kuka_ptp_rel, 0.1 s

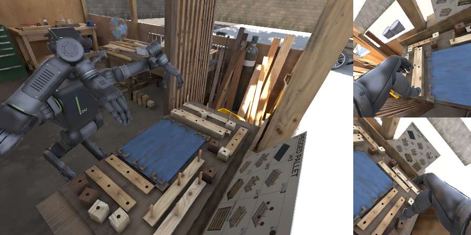R joints 118 44 -63 103 -96 109 -124, 446 -193 382, 0 0 -100, 100 0 0, 96, tips 15 -12 123, 21 106 124, 4 106 125, -13 107 122, -28 104 102. L joints 111 54 -68 110 76 -105 63, 468 261 304, -1 0 -100, -97 -23 1, 61, tips 15 -9 124, 21 -85 126, 4 -86 125, -12 -86 122, -27 -91 108. Torso joints 249. Base. Camera 818 -570 726, -28 77 -58, 92 38 5

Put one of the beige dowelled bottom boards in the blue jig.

L: PTP_REL {A1 -1.07, A2 0.70, A3 -1.60, A4 -1.40, A5 -2.66, A6 0.36, A7 1.23}
L: GRIP(58.5)
L: SET_thumb({thumb_x 0.0, thumb_y -5.1, thumb_z 0.0})
L: SET_index({index_x 0.0, index_y 3.5, index_z -0.1})
L: SET_middle({middle_x 0.0, middle_y 2.7, middle_z 0.0})
L: SET_ring({ring_x 0.0, ring_y 3.2, ring_z 0.0})
